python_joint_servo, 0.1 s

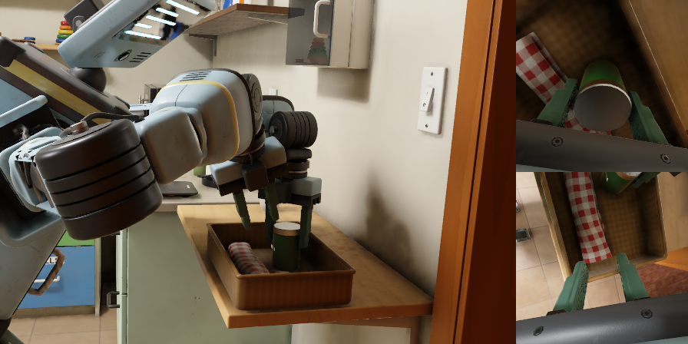R joints 150 78 -97 135 -78 77 -33, 406 -272 145, 31 27 -91, 95 0 32, 36. L joints 128 -11 -91 64 -83 90 -60, 501 -132 63, 0 -1 -100, 71 -71 1, 60. Torso joints 354. Base. Camera 167 -1125 381, 26 95 -18, 97 -25 5
right.servo_j([2.612, 1.359, -1.693, 2.361, -1.360, 1.348, -0.583])
right.gripper.move(0.036)
left.servo_j([2.233, -0.193, -1.594, 1.113, -1.441, 1.573, -1.051])
left.gripper.move(0.060)
torso.move(0.354)
base.move(0.000, 0.000, 0.000)

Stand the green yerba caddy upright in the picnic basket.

left.servo_j([2.232, -0.192, -1.595, 1.115, -1.441, 1.573, -1.051])
left.gripper.move(0.067)
